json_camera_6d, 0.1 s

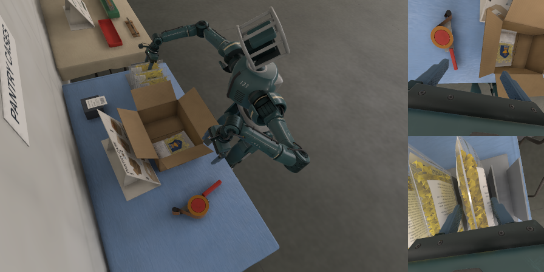R -390 -478 1658, -44 65 62, -43 -76 49, 62. L 24 59 1050, -40 47 78, -31 -87 37, 110. Base. Camera 1240, 11 -58 -81
{"right": {"position": [-0.390, -0.478, 1.658], "rotation": [-0.787, 0.050, -0.615, -0.432, -0.756, 0.492], "gripper": 0.062}, "left": {"position": [0.024, 0.059, 1.050], "rotation": [-0.861, 0.099, -0.498, -0.314, -0.875, 0.369], "gripper": 0.110}, "base": [0.000, 0.000, 0.000]}

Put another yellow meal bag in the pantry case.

{"right": {"position": [-0.397, -0.469, 1.667], "rotation": [-0.787, 0.049, -0.616, -0.431, -0.757, 0.491], "gripper": 0.062}, "left": {"position": [0.024, 0.059, 1.050], "rotation": [-0.861, 0.100, -0.498, -0.314, -0.875, 0.369], "gripper": 0.110}, "base": [0.000, 0.000, 0.000]}
